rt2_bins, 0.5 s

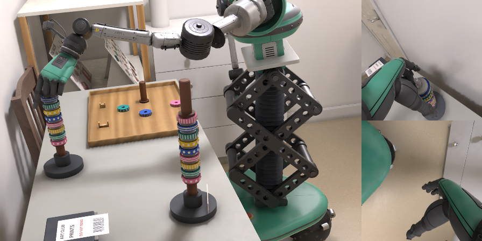R 8 -356 519, -70 16 -70, 60 -42 -69, 96, tips 15 -12 123, 21 106 124, 4 106 125, -13 107 122, -28 104 102. L 690 532 999, 35 -12 -93, -34 -94 0, 68, tips 16 10 124, 15 -103 125, 7 -43 73, -10 -41 63, -21 -40 56. Base. Camera 242 1762 1460, 5 -91 -41, -100 -2 -7

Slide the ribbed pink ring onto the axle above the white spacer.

0 128 128 128 128 128 128 0 128 128 128 128 128 128 128 128 128 128 128 128 128 128 128 121 130 128 128 128 128 86 128 123 129 128 133 128 128 128 128 128 128 130 128 129 131 128 128 128
